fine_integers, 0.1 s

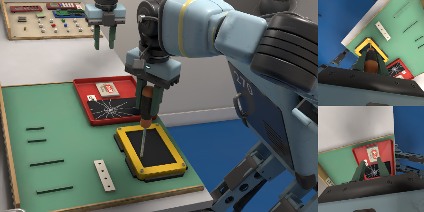R 417 -374 162, -2 -1 -100, -100 -1 2, 34. L 432 56 207, 0 0 -100, 58 -81 0, 29. Base. Camera 758 813 708, -36 -78 -52, -93 35 13
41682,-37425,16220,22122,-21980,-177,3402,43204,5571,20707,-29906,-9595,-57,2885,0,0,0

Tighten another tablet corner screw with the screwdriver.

41683,-37407,16228,22120,-21979,-173,3402,43398,7329,20429,-29905,-9591,-48,13,-8,-3,0
